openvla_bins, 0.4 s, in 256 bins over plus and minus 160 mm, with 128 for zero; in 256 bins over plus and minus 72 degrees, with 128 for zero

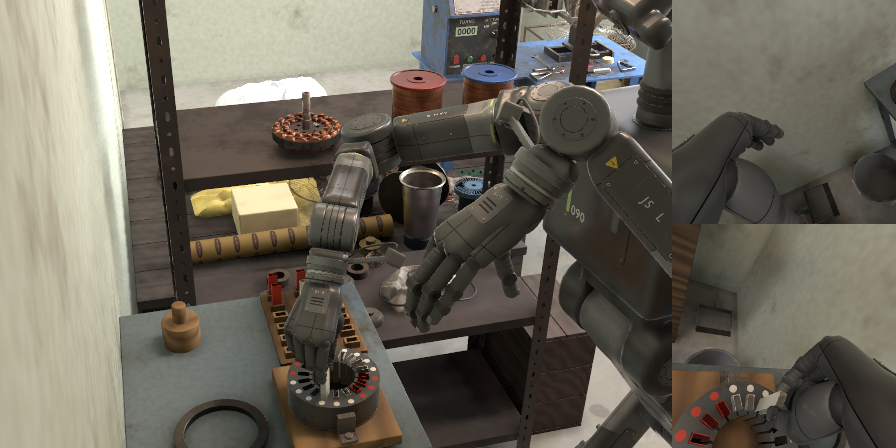R -18 226 1305, 1 87 50, -29 48 -83, 5, tips 16 32 124, 15 61 126, 6 44 66, -10 42 58, -21 40 53. L 138 81 918, 0 86 50, 94 -17 29, 96, tips 15 12 123, 21 -106 124, 4 -106 125, -13 -107 122, -28 -104 102. Camera 964, 0 -86 -50

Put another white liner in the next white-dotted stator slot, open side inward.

127 129 127 128 128 128 0 128 127 128 128 130 128 128 128 131 128 128 130 128 127 130 127 129 128 128 128 128 255 128 128 128 128 128 128 128 128 128 128 128 128 128 128 128
